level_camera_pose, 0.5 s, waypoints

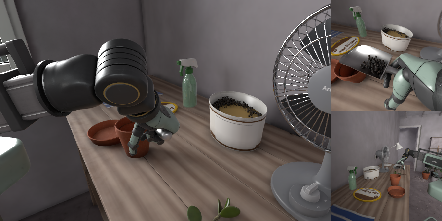R -59 263 425, -39 87 30, 83 19 53, 15, tips -4 7 122, 18 34 107, 6 39 65, -6 26 55. Camera 390, -2 41 91, 100 6 0
R485566356461587530583519553015t500500500i500500500m500500500r500500500

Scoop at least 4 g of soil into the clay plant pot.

R486560356479598495586521547017i499499499m500505500r500499498
